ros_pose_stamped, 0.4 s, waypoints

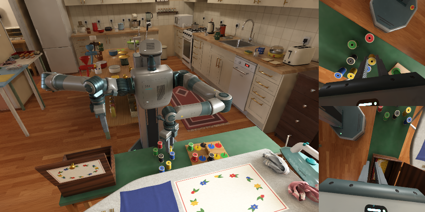R 455 -368 1036, 0 1 -100, 100 1 0, 20. L 523 -26 840, 0 1 -100, -60 80 0, 29. Base. Camera 1237 -273 1633, -81 22 -54, 28 96 -3
right_pose: {position: {x: 0.4547, y: -0.3675, z: 1.0356}, orientation: {x: -0.702, y: -0.712, z: -0.005, w: 0.003}}
right_gripper: {position: 0.0197}
left_pose: {position: {x: 0.5225, y: -0.0261, z: 0.8403}, orientation: {x: -0.315, y: 0.949, z: 0.003, w: 0.001}}
left_gripper: {position: 0.0286}
base: {forward: 0.0000, left: 0.0000, turn_left: 0.000}

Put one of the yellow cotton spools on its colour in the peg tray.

right_pose: {position: {x: 0.4546, y: -0.3675, z: 1.0356}, orientation: {x: -0.705, y: -0.709, z: -0.007, w: 0.004}}
left_pose: {position: {x: 0.5228, y: -0.0240, z: 0.8872}, orientation: {x: -0.317, y: 0.948, z: 0.000, w: 0.003}}
left_gripper: {position: 0.0249}
base: {forward: 0.0000, left: 0.0005, turn_left: 0.000}
